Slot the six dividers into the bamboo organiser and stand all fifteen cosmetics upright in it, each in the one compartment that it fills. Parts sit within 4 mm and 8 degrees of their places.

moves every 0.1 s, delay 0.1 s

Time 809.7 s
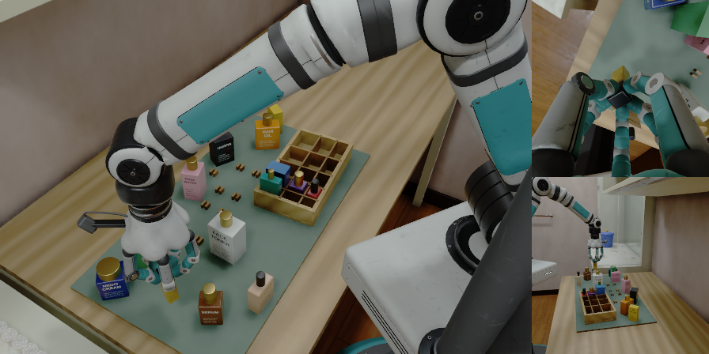C543 R463659367500600498579501561015t500484645i518494646m507513645r493514644l483495646e552546370

R537482537497493499500m488472479r511473480
R538485537497492499500
R538488537498492499500
R538490538498492499500m489472479r510473480
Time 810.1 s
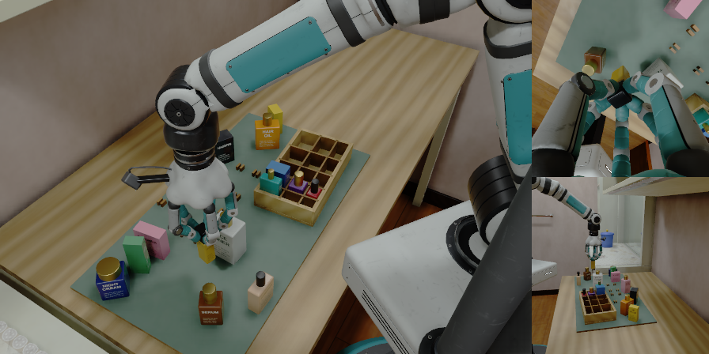C543 R478651382501600493572504569015t500484645i517494646m507513645r493514644l483494646e567540374

R539493539497492500500
R539494539497492500500
R539496539498493499500m490471479r509473481l534510473
R539498538498493499500
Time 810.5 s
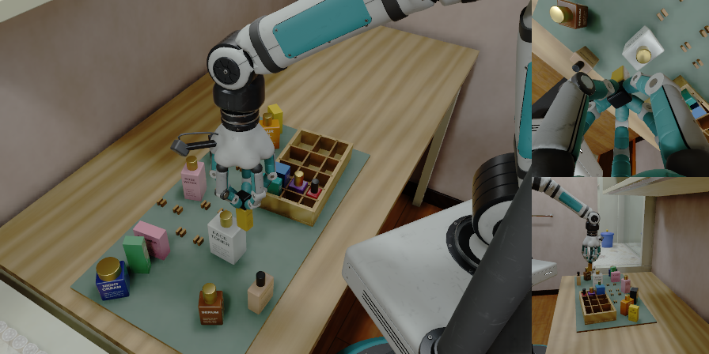C543 R495648398502599489563507577015t500484645i517494646m507513645r493513644l483494646e578537376

R539501539497492500500
R539504539497492500500m491471479r508473481
R538509538498492500500
R536514536498493500500
